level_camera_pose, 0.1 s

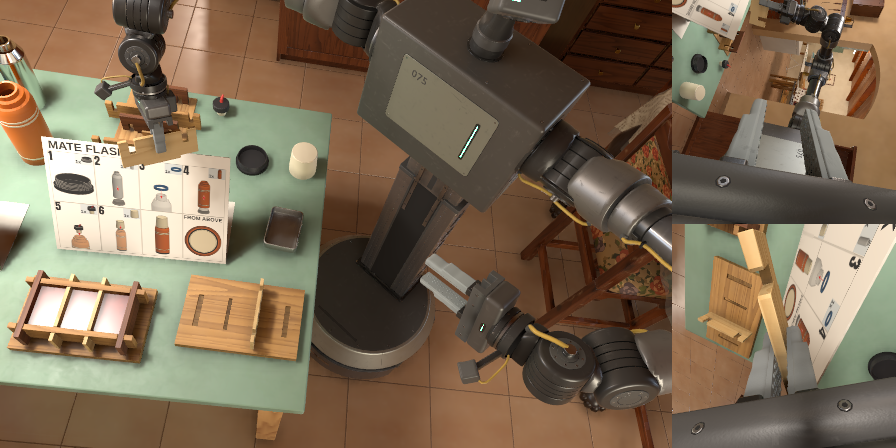R -241 933 700, 7 94 -32, -45 32 84, 7. L 244 688 327, -65 24 72, -7 -96 27, 32. Camera 1286, 12 86 50, 99 -14 0
R440733425507594468455532584007 L561672332435524572493404527032

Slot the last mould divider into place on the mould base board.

R446736412507595471440527575000
